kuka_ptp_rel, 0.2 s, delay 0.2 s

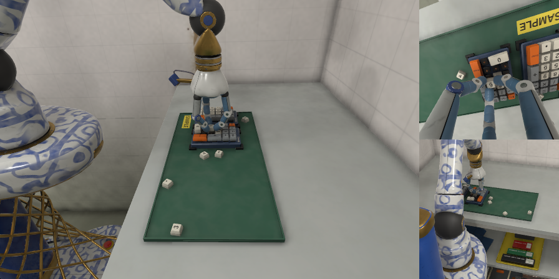R joints -11 33 -5 100 3 48 -40, 532 60 60, 0 -1 -100, 71 70 -1, 15, tips 0 -14 147, 15 9 146, -13 8 146. Torso joints 498. Base. Camera 554 -497 372, -4 84 -54, 100 3 -3

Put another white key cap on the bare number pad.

PTP_REL {A1 0.19, A2 0.08, A3 0.14, A4 0.11, A5 -0.10, A6 -0.20, A7 -0.55}
GRIP(0.0)
